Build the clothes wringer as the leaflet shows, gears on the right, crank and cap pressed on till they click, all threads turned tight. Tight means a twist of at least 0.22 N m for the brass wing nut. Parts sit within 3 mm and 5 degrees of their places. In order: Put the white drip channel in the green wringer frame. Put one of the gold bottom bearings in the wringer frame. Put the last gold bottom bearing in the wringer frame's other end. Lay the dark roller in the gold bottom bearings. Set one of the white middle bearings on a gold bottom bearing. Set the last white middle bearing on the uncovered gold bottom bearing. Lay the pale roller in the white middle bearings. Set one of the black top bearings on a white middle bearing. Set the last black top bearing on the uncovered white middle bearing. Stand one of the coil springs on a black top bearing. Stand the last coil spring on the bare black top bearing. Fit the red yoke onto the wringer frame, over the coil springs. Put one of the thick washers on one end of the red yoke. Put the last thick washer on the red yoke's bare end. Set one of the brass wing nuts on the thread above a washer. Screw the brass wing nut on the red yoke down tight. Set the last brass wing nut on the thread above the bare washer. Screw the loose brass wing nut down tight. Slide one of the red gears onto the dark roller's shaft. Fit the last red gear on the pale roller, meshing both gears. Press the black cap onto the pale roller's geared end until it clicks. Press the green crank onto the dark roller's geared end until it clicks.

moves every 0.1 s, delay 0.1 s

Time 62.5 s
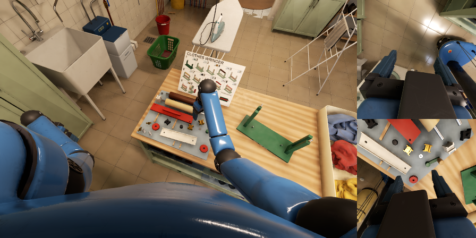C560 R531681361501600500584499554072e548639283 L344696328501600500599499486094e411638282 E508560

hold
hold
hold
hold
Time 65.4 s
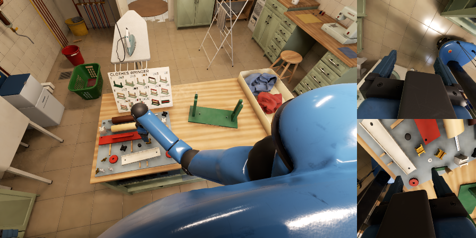C557 R455693347500600500514500599072e513643294 L317696228500600500591500542094e397639224 E475557

R499509492500493500500
R499511489500491501500
R499515486500487501500
R498517483500485500500
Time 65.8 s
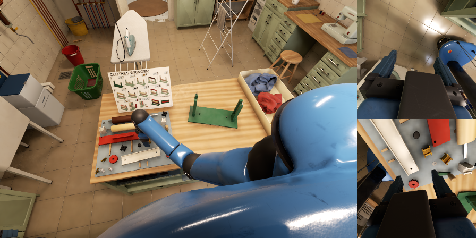C557 R455698342500600500499500600072e515645291 L317696228500600500591500542094e397639224 E475557

R498518482500485500500
R498516485501487500500
R499512489500489500500
R499506494500494500500
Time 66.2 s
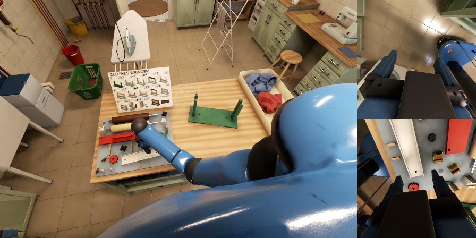C557 R454705336500600501477499597072e517647287 L317696228500600500591500542094e397639224 E475557

R500502498
hold
hold
R489513496498500500500
R477527492495500499500
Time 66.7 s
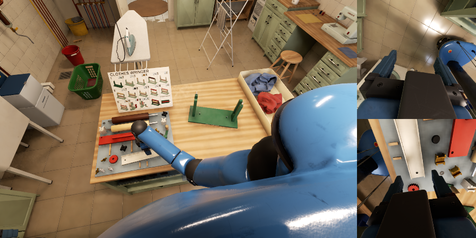C557 R454706335500600501474499597072e518647286 L317696228500600500591500542094e397639224 E475557

R471533490494500499500
R470533491495500499500
R478528493496500499500
R489522496498500500500
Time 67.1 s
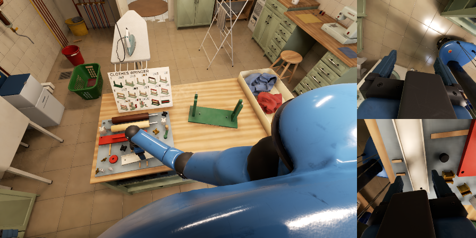C557 R442720331502600493474507596072e505641292 L317696228500600500591500542094e397639224 E475557

R496520498
R499518499
R501510500
R500503500
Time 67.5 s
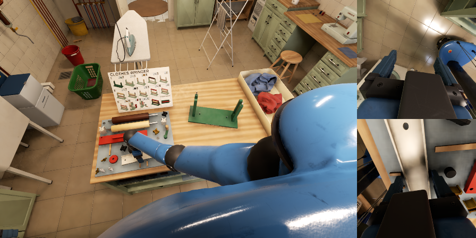C557 R439730329502600491474509596072e498635296 L317696228500600500591500542094e397639224 E475557

hold
hold
R500502500
R500503500
hold
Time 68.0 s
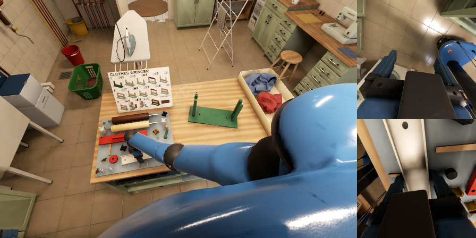C557 R439731330502600491474509596072e497634297 L317696228500600500591500542094e397639224 E475557

hold
hold
R500503500500500500476
hold
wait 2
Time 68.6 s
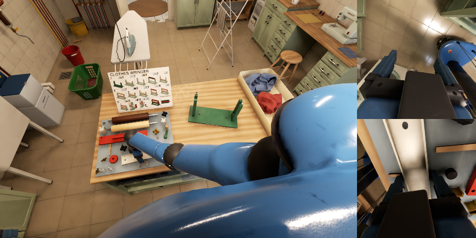C557 R439731330502600491474510596069e497634297 L317696228500600500591500542094e396639224 E475557

hold
hold
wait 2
R502490502
R507477504502501500500
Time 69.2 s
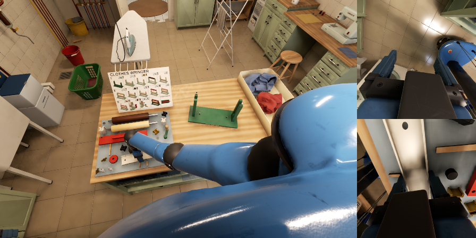C557 R439731330502600490474510596058e496634297 L317696228500600500591500542094e396639224 E475557

R519471510504502502500
R533471516505503503500
R540472520506504503500
R541473521507505503500
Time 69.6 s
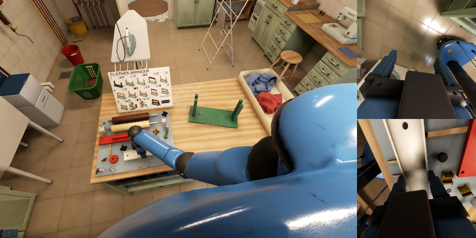C557 R447720334499600496476504597058e511643290 L317696228500600500591500542094e397639224 E475557

R541474521507505503500
R540474522507504503500
R540473522507504503500
R540473521506504503500
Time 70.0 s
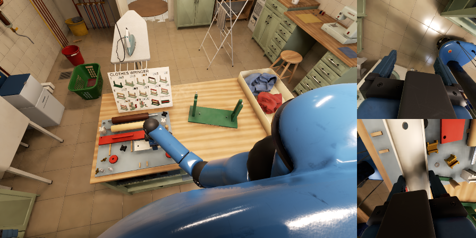C557 R465708343493600506483493598058e526649283 L317696228500600500591500542094e397639224 E475557

R541473521507504503500
R541472521507504503500
R541472521507504503500
R539474521507504502500
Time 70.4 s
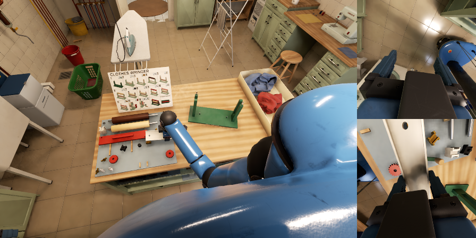C557 R483696353488598517490482598058e535651278 L317696228500600500591500542094e397639224 E475557

R533478518506504502500
R526482514504503502500
R515489508
R505496503501501500500
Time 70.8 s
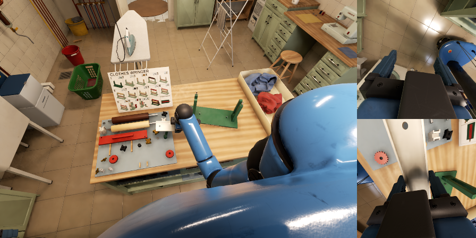C557 R497686361486596526496474596058e539652276 L317696228500600500591500542094e397639224 E475557

hold
hold
hold
R500503500e500504500 L500503500e500504500
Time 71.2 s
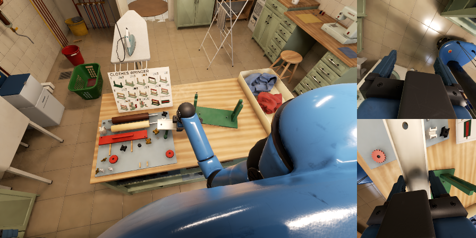C557 R499685361486595526497473596058e539652276 L317696228500600500591500542094e397639224 E475557

R500509500e500510500 L500510500e500510500
R500515500e500516500 L500516500e500516500
R500520500e500519499 L500521500e500519500
R500525500e501520498 L500525500e500520500
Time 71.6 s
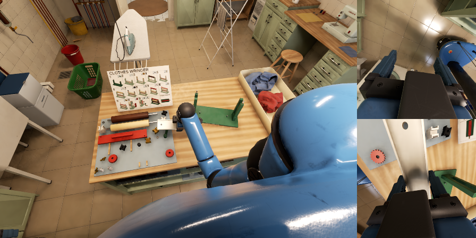C557 R498686361486595527497473596058e539652276 L317697228500600500591500542094e397639224 E475557

R500523499e501520498 L500523500e500520500
R500519499e500520499 L500520499e500520500
R500518500e500520500 L500519499e500520500
R501518500e500520500 L501519500e500520500
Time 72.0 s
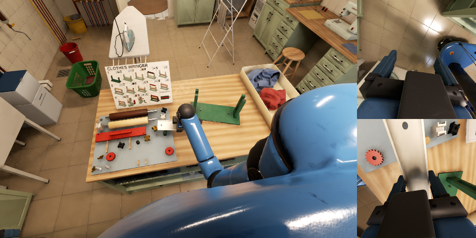C557 R499687361486595527497473596058e539652275 L317698228500600500591500542094e397639224 E475557

R501518500e500520500 L501519500e500520500
R500520500e500520500 L500520500e500520500
R500519499e500520500 L500519500e500520500
R500519499e500520500 L500519500e500520500
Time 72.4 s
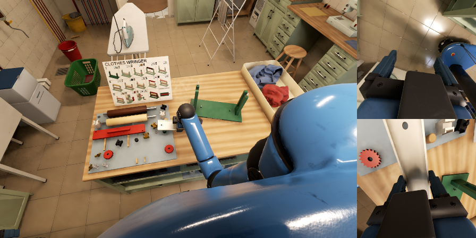C557 R499687361486595526497473596058e539652276 L317698228500600500591500542094e397639224 E475557

R500518500e500520500 L500519500e500520500
R500517500e500520500 L500518499e500520500
R500514500e500520501 L500514499e500520500
R500509500e499515501 L500509500e500515500
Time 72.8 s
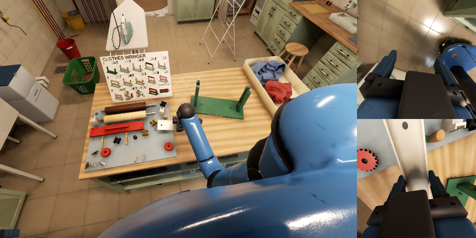C557 R499687361486595527497473596058e539652276 L317698228500600500591500542094e397639224 E475557

hold
hold
hold
hold
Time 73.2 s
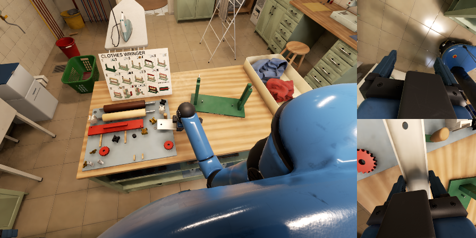C557 R499685361486595527497473596058e539652276 L317696228500600500591500542094e397638224 E475557

R516491505499501499500
R532482511497502499500
R542480514496504499500
R547483516495504498500
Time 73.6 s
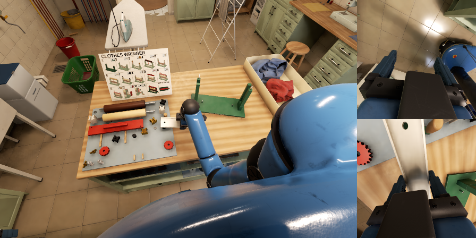C557 R506681364487596525498475597058e539652279 L317696228500600500591500542094e397639224 E475557

R550488518495504497500
R551493518496505497500
R551496518497505497500
R552498518497504497500
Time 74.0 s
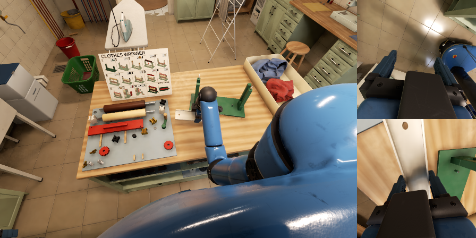C557 R527676372491598519504482598058e540650288 L317696228500600500591500542094e397638224 E475557

R552499518496504497500
R552500518495505497500
R551500518494505497500
R550499517493504498500
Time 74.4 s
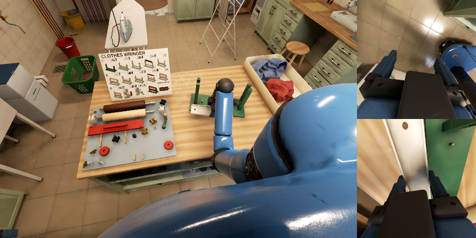C557 R550676380496599513510488599058e546647298 L317696228500600500591500542094e397638224 E475557

R544499514492504498500
R534499510493503498500
R518499505496501499500
hold
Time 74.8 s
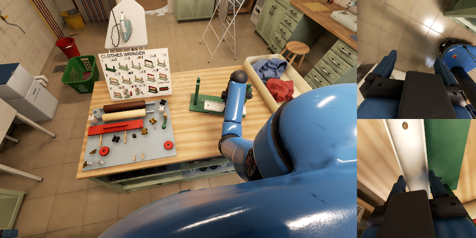C557 R569676386499600501515499599058e553641311 L317696228500600500591500542094e396638224 E475557

hold
hold
R500499500
hold
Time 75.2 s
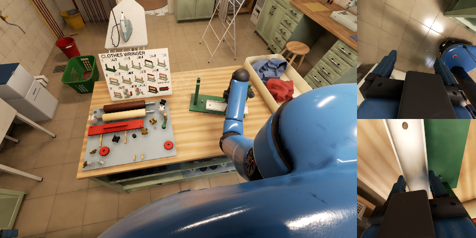C557 R570676387499600500515500599058e554640312 L317696228500600500591500542094e397638224 E475557

R494503503
R482510508
R477514515
R480514521
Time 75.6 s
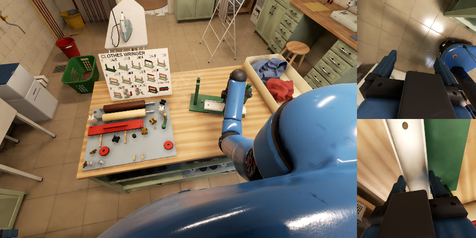C557 R567678389499600500515500599058e552640313 L317696228500600500591500542094e396638224 E475557

R489512526500500500500 L500500500
R499509530
R505506530
R505504527
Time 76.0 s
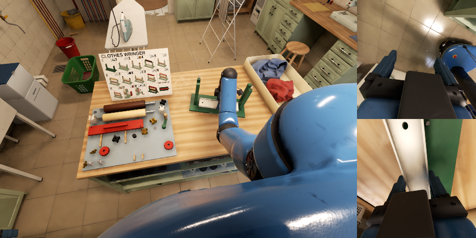C557 R562684400500600499515501599058e551634321 L317696228500600500591500542094e397639224 E475557

R504502519
R502500508
hold
R500499499
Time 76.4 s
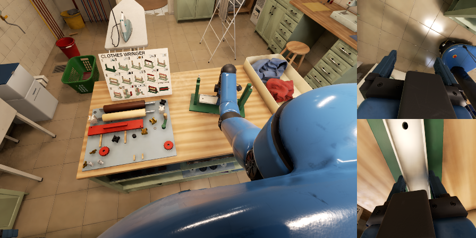C557 R563686408499600500515500599058e552627329 L317696228500600500591500542094e397639224 E475557

hold
R500502500
R500508499
R500510499
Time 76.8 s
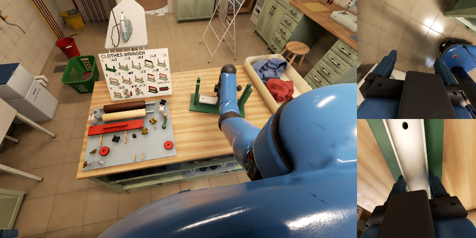C557 R563686408500600500515500599058e552627329 L317696228500600500591500542094e397639224 E475557

R500508499
R500505499
R501505500
R500504500
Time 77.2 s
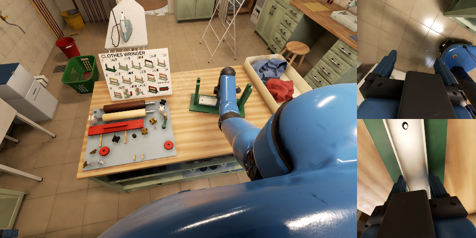C557 R563690408499600500515500599058e552628329 L317696228500600500591500542094e397639224 E475557

R500501500
hold
hold
hold
R500499500
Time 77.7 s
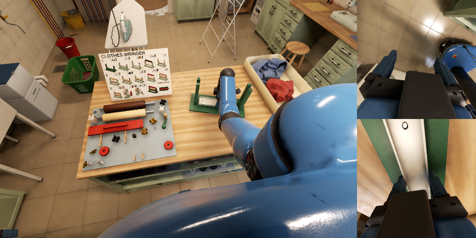C557 R563692408500600500515500599058e552628329 L317696228500600500591500542094e397639224 E475557

R500502500
R500508500
R500508500
R500503500
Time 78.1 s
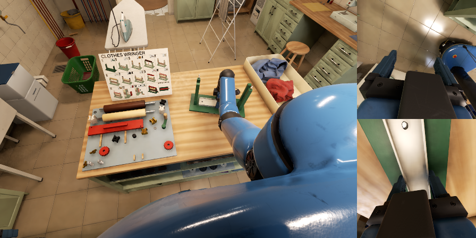C557 R563694408499600500515500599058e552627329 L317696228500600500591500542094e397639224 E475557

hold
hold
R500503500500500500510
hold
hold
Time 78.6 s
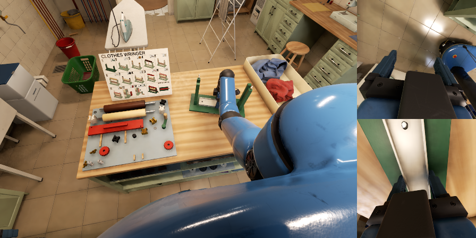C557 R563694408499600500515501599058e552627330 L317696228500600500591500542094e397639224 E475557

hold
hold
hold
hold
